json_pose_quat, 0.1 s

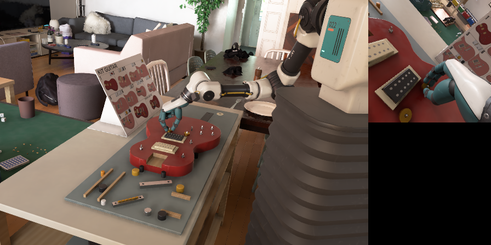R 405 -413 70, 0 0 -100, 98 -20 0, 9, tips 14 36 123, 24 60 126, 6 60 125, -10 42 56, -22 41 51. Base. Camera 611 739 604, -20 -90 -40, -98 18 9
{"arm": {"position": [0.405, -0.413, 0.070], "rotation": [0.002, -0.776, -0.631, -0.002], "gripper": 0.009, "thumb": [0.014, 0.036, 0.123], "index": [0.024, 0.060, 0.126], "middle": [0.006, 0.060, 0.125], "ring": [-0.010, 0.042, 0.056], "little": [-0.022, 0.041, 0.051]}, "base": [0.000, 0.000, 0.000]}

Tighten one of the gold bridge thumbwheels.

{"arm": {"position": [0.404, -0.412, 0.067], "rotation": [-0.001, -0.905, -0.426, 0.001], "gripper": 0.002, "thumb": [0.016, 0.039, 0.122], "index": [0.023, 0.056, 0.124], "middle": [0.006, 0.057, 0.124], "ring": [-0.010, 0.042, 0.058], "little": [-0.021, 0.041, 0.052]}}
